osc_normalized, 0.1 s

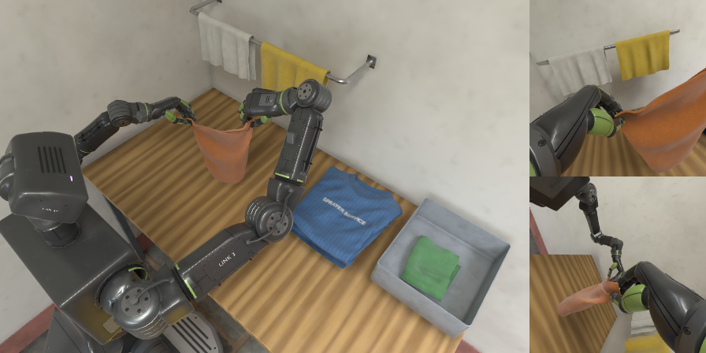R 541 -58 1268, 16 44 -88, -53 79 30, 0, tips 19 44 123, 21 59 126, 4 54 124, -12 52 121, -27 54 109. L 533 221 1119, 46 -45 -77, -88 -11 -46, 0, tips 17 -42 123, 21 -58 125, 4 -56 124, -12 -52 122, -27 -54 109. Base. Camera 4 -577 1924, 48 43 -76, 66 -75 0

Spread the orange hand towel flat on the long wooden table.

[0.002, -0.012, -0.068, -0.035, -0.023, 0.030, 1.00, 0.000, 0.000, 0.000, 0.000, 0.000, 0.000, 0.000, 0.000, 0.000, 0.000, 0.000, 0.000, 0.000, 0.000, 0.000, 0.013, 0.020, 0.009, 0.062, -0.010, -0.003, 0.99, 0.000, 0.000, 0.000, 0.000, 0.000, 0.000, 0.000, 0.000, 0.000, 0.000, 0.000, 0.000, 0.000, 0.000, 0.000, 0.000, 0.000, 0.000]
